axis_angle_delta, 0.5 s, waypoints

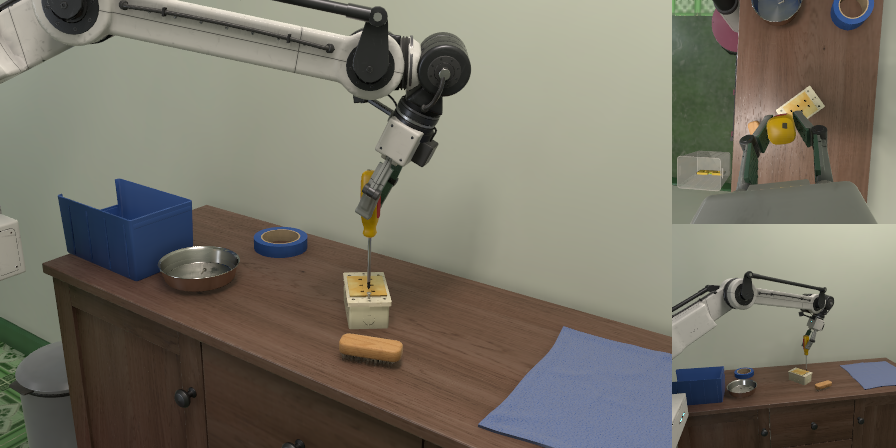R 698 464 209, -41 -9 -91, -21 98 0, 28. Base. Camera 1280 -412 576, -56 75 -35, 80 60 1

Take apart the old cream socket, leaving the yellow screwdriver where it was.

position: 0.1 0.2 0.1; rotation: 0.01 0.00 -1.00 64.7; gripper: 0.0
base: 0.0 0.0 0.0
